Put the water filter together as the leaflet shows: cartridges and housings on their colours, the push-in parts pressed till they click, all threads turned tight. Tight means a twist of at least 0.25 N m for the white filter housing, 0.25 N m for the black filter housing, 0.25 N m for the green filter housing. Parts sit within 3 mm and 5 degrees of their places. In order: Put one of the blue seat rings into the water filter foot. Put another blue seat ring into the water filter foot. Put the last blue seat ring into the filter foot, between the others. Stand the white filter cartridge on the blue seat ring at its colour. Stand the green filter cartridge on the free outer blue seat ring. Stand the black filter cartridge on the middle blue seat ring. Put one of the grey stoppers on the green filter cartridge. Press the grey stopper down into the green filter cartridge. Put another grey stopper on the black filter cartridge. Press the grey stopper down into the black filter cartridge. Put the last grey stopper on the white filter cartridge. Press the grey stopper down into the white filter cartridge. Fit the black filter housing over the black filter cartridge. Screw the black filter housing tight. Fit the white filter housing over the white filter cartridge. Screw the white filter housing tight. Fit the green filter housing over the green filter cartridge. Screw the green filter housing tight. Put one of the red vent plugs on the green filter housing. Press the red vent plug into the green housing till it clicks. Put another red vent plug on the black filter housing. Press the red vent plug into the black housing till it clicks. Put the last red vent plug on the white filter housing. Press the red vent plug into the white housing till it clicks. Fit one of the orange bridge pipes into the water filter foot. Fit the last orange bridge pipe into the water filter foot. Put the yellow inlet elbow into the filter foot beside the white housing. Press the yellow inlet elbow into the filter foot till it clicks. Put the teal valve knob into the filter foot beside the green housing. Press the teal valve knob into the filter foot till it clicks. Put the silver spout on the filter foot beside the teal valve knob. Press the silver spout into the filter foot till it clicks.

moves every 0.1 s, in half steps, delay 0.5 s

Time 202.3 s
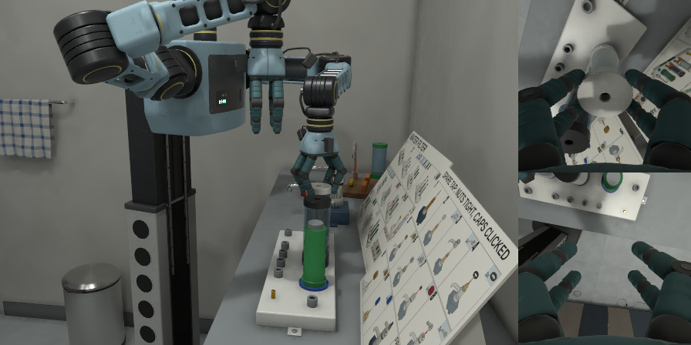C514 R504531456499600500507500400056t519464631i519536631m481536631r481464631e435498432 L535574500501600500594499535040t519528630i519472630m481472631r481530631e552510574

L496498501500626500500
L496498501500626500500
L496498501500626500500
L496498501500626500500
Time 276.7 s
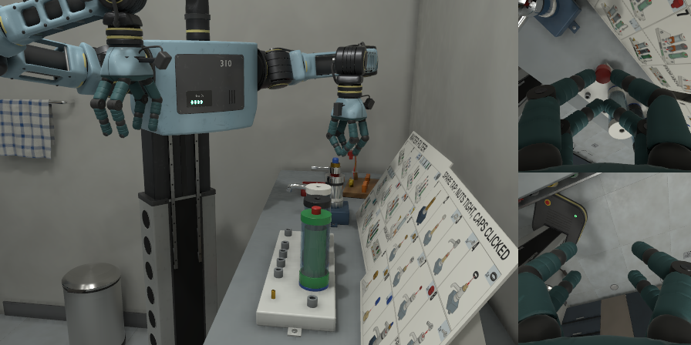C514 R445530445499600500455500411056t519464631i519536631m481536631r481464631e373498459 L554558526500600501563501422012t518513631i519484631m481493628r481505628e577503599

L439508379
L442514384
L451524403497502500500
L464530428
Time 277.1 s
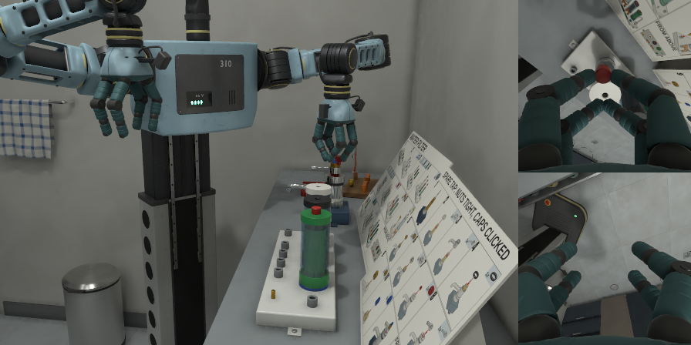C514 R445531445499600500455500411056t519464631i519536631m481536631r481464631e373498459 L542557502500600502562501421012t518513631i519484631m481493628r481505628e577496566

L479524461
L491512484
hold
hold
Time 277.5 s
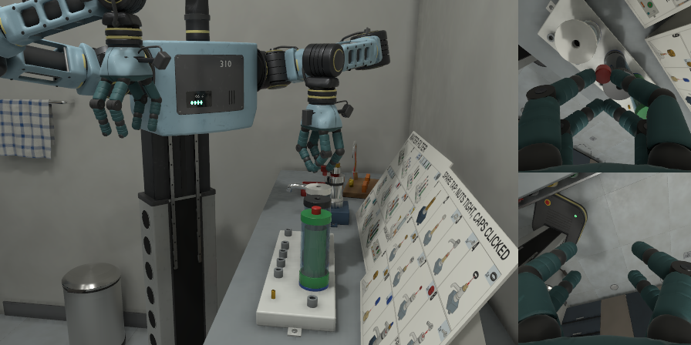C514 R445531445499600500455500411056t519464631i519536631m481536631r481464631e373498459 L532558483500600501561501421012t518513631i519484631m481493628r481505628e570497549

hold
hold
hold
L502500503
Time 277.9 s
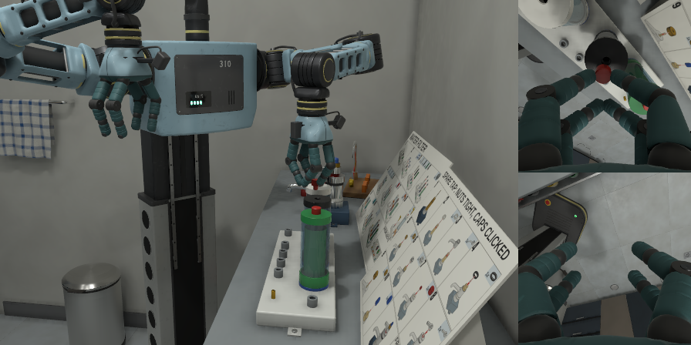C514 R445531445500600500455500411056t519464631i519536631m481536631r481464631e373498459 L527562473500600501560501420012t518513631i519484631m481493628r481505628e564499540

L503500505
hold
hold
L501498504
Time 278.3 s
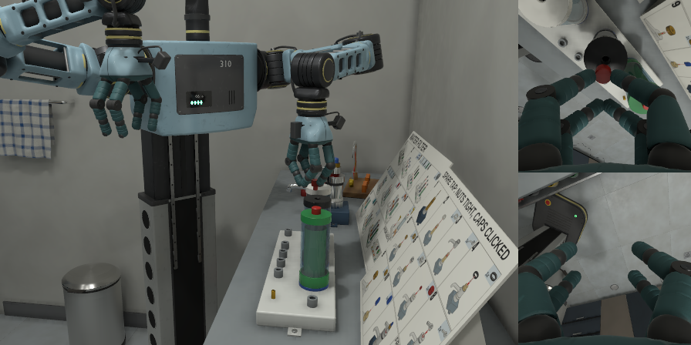C514 R445531445500600500455500411056t519464631i519536631m481536631r481464631e373498459 L527562473500600500560500420012t518513631i519484631m481493628r481505628e564499540

hold
hold
L502510503
L505520504
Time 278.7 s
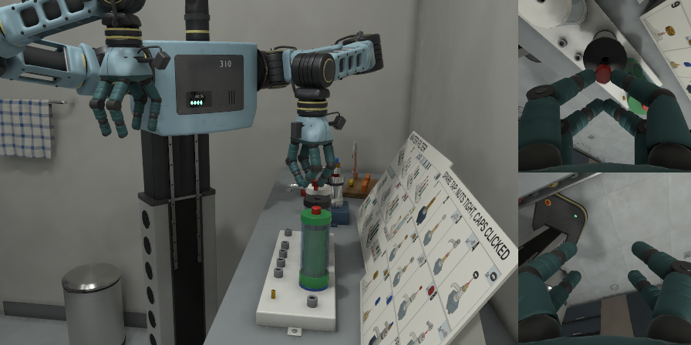C514 R445531445500600500455500411056t519464631i519536631m481536631r481464631e373498459 L527562473500600500560500420012t518513631i519484631m481493628r481505628e564499540

L505526504
L505524504
L502522503
L500520503
L500512503
hold
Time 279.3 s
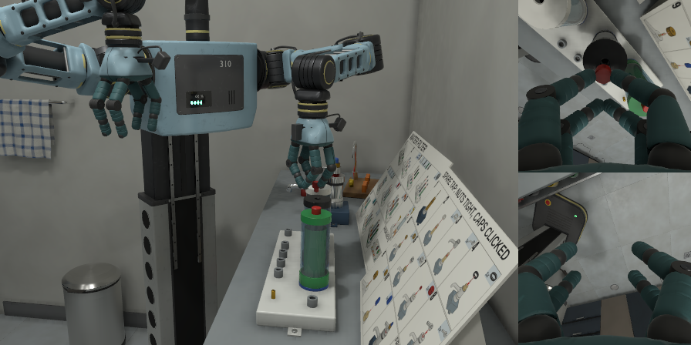C514 R445531445500600500455500411056t519464631i519536631m481536631r481464631e373498459 L527564473500600500560500420012t518513631i519484631m481493628r481505628e565500540

hold
hold
Lt500496498i500508497m500504498r500496498
Lt500499500i500500499m500501500r500501500
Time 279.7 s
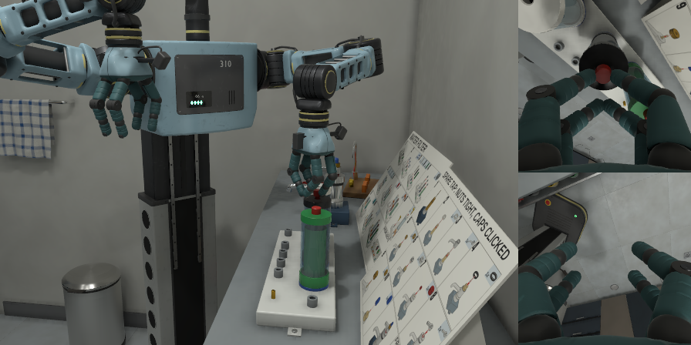C514 R445531445500600500455500411056t519464631i519536631m481536631r481464631e373498459 L528569473500600500560500420012t518513631i519484631m481493628r481505628e565502540

Lt500502500i500498500m500498500r500502500
L500496503t500504500i500496500m500496500r500504500
L500482503t500507500i500493500m500491501r500510501
L497466507t500506500m500490502r500511502
L488468521i500499500m500491502r500510502
L477480536r500507501
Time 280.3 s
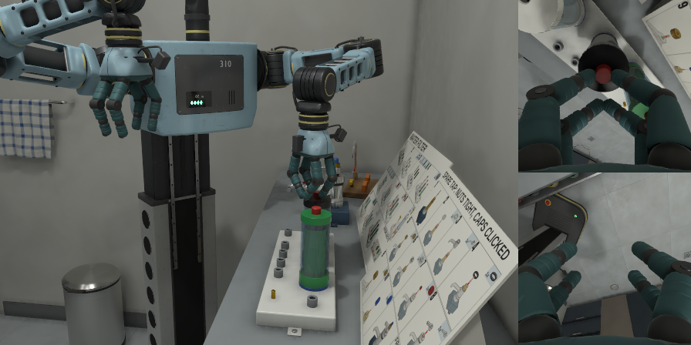C514 R445531445500600500455500411056t519464631i519536631m481536631r481464631e373498459 L528569473500600500560500420014t518513631i519483631m481493629r481506629e565502540

L479496532m500496501r500504501
L489506520
L497516507
L500524503r500501500
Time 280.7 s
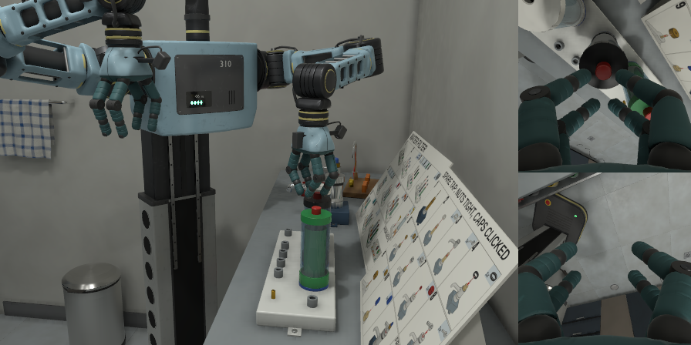C514 R445531445500600500455500411056t519464631i519536631m481536631r481464631e373498459 L528565473500600500560500420027t518520631i519477631m481484630r481515630e565500540

L500528503
L501530504e499510496
L501532504e498506497
L501530504t500501502e499508498
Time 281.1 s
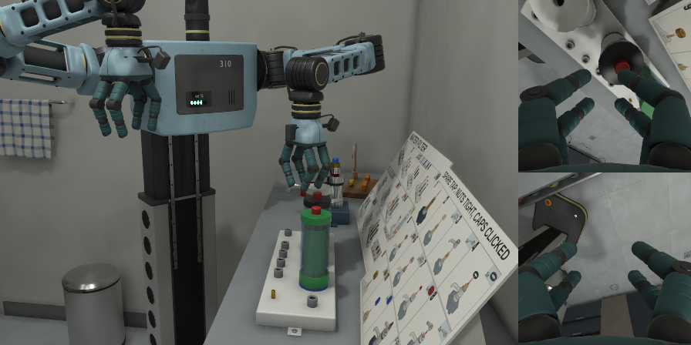C514 R445530445500600500455500411056t519464631i519536631m481536631r481464631e373498459 L525564478500600500560500420026t518521631i519478631m481480631r481520631e566500542

L501518504e501508502
L501504504t500502503e504508502
L501488504t500502503e503498505
L499474506t500503503
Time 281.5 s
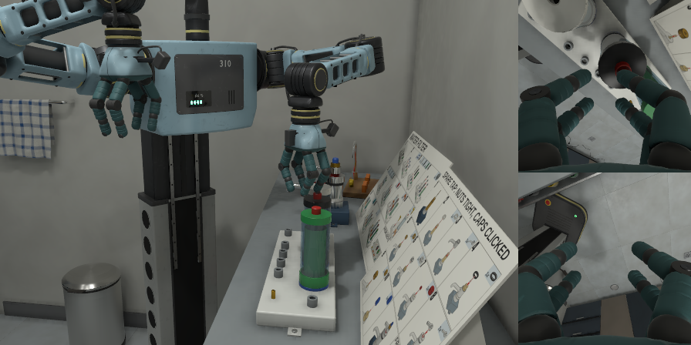C514 R445530445500600500455500411056t519464631i519536631m481536631r481464631e373498459 L525567478501600499560499420025t519520630i519479631m481479631r481521631e566500541

L499472506
Lt500500499
hold
Lt500499499
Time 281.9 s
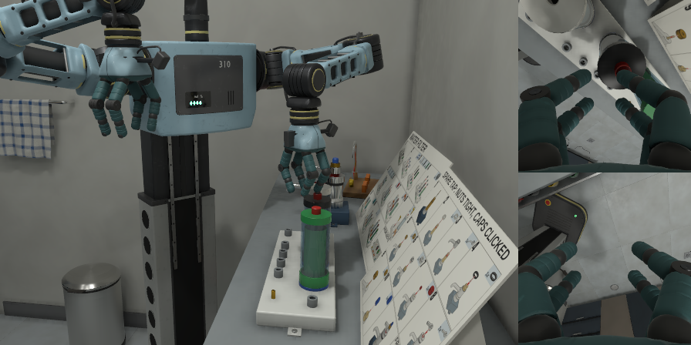C514 R445531445500600500455500411056t519464631i519536631m481536631r481464631e373498459 L525567478502600499560498420025t519520630i519479631m481479631r481521631e566499541

hold
hold
hold
L508480519
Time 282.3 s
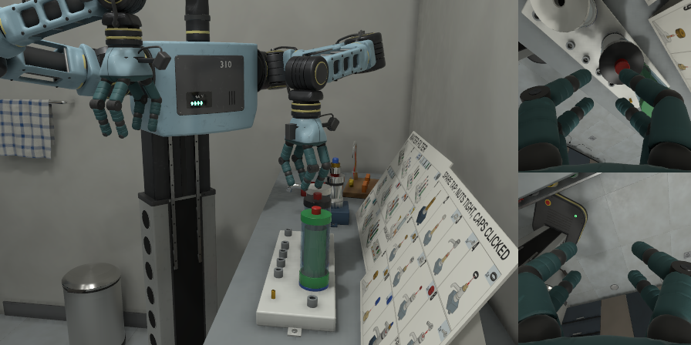C514 R445531445500600500455500411056t519464631i519536631m481536631r481464631e373498459 L525563478500600500560500420028t519522632i519479631m481479631r481521631e566498542

L521462539
L537456569498498501500
L551462593
L560474609500498500500
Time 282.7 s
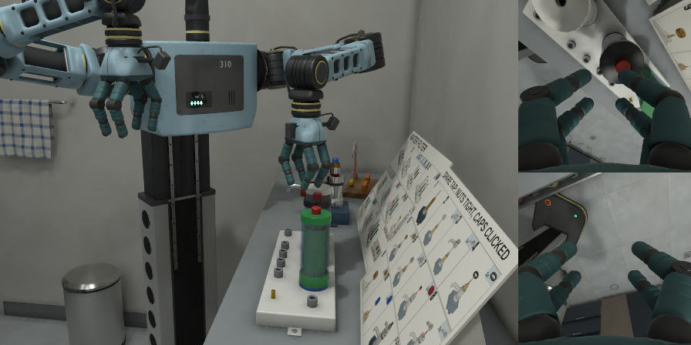C514 R445531445500600500455500411056t519464631i519536631m481536631r481464631e373498459 L525563478500600500560500420027t519522631i519479631m481479631r481521631e566498542

L565484616
L564494619502498499500
L563500617
L563504617503498500500
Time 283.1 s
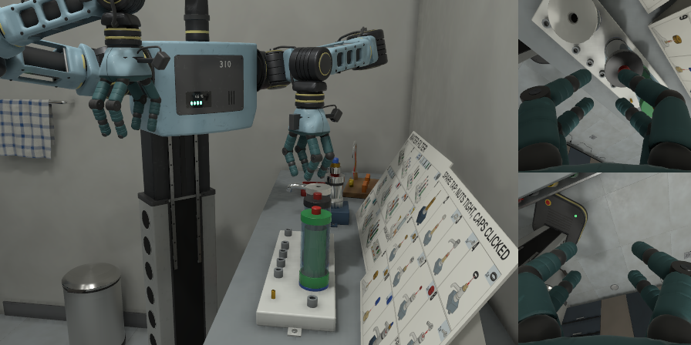C514 R445531445500600501455500411056t519464631i519536631m481536631r481464631e373498459 L529558485500600499561500421027t519521631i519479631m481479631r481521631e572495553

L563506617503498500500
L563508617
L563510617502498499500
L563512617502498499500
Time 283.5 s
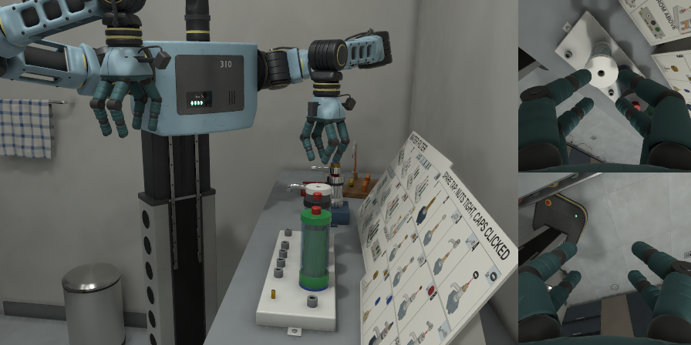C514 R445530445500600501455500411056t519464631i519536631m481536631r481464631e373498459 L540555505500600498562499421027t519521631i519479631m481479631r481521631e578497576

L562514618
L563516617504498499500
L562516615
L564518614503496498500e413544596
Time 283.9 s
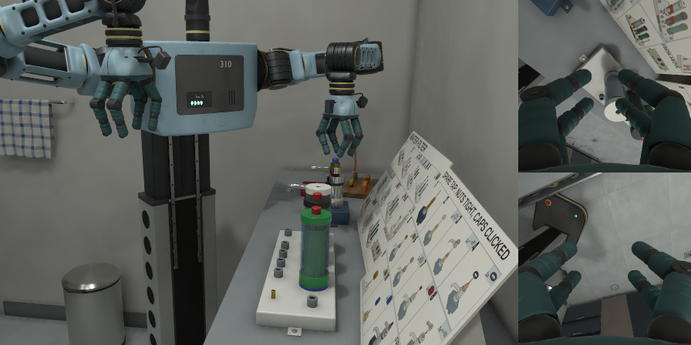C514 R445530445500600501455500411056t519464631i519536631m481536631r481464631e373498459 L552556526499600498562499422027t519521631i519479631m481479631r481521631e576504602

L562520615
L562522615502498499500
L562524615e416528554
L565526616502498499500e424522541
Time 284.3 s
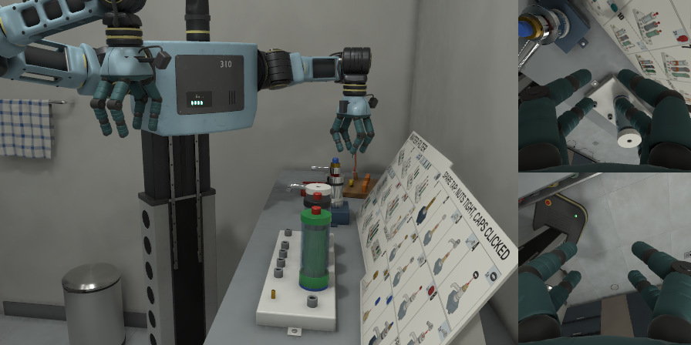C514 R445530445500600501455500411056t519464631i519536631m481536631r481464631e373498459 L562558543499600498563499423027t519521631i519479631m481479631r481521631e568510620

L564526614e433516533
L564528614502498499500e442510526
L564530614e454508518
L564532614503498498500e465506513
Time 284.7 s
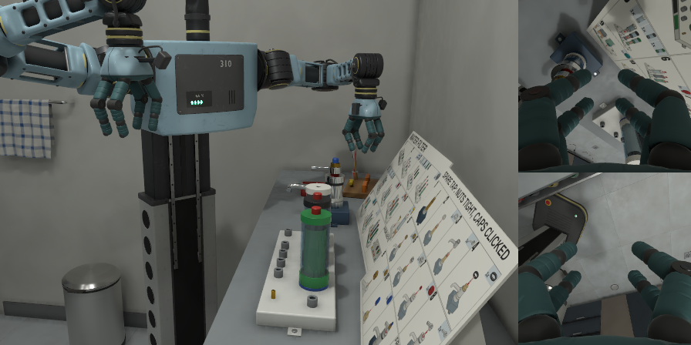C514 R445530445500600501455500411056t519464631i519536631m481536631r481464631e373498459 L574562563499600499565499424027t519521631i519479631m481479631r481521631e552517636

L562534613503496498500
L562536613
L562536613e492500503
L561540611502498499500e502504499
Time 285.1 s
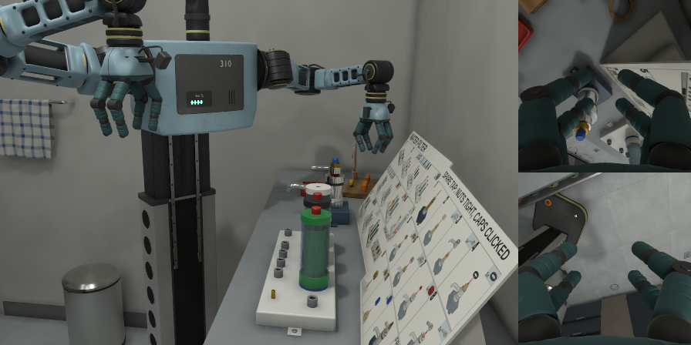C514 R445530445500600500455500411056t519464631i519536631m481536631r481464631e373498459 L586566583499600498565499424027t519521631i519479631m481479631r481521631e539521643

L560544609e515504494
L561548607e523502491
L561552604502498496500e532502487
L558560599e537502483
